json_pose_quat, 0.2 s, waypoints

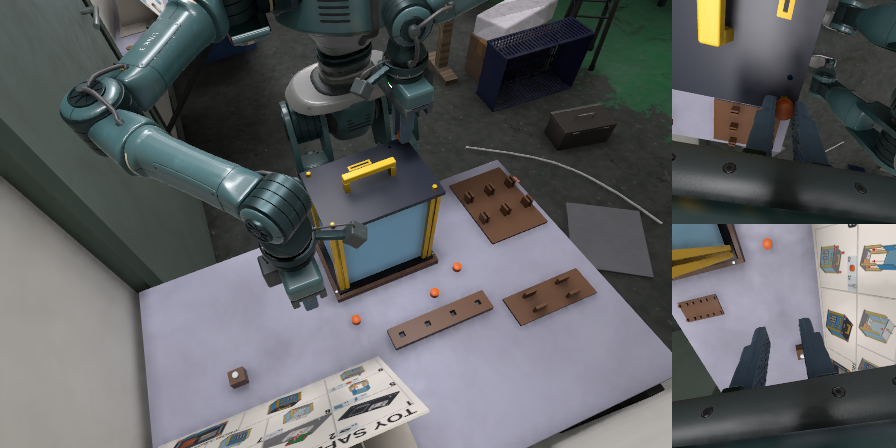R 515 -275 224, 0 0 -100, 100 1 0, 30. L 303 -13 266, 0 0 -100, -100 -1 0, 17. Base. Camera 797 -276 768, -57 13 -81, 35 93 -10
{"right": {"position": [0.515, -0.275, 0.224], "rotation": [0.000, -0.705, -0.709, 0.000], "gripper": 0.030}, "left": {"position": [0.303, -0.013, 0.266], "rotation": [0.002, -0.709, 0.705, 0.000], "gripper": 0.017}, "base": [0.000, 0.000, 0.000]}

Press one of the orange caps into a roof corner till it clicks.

{"left": {"position": [0.303, -0.013, 0.265], "rotation": [0.000, -0.710, 0.705, 0.000], "gripper": 0.000}}
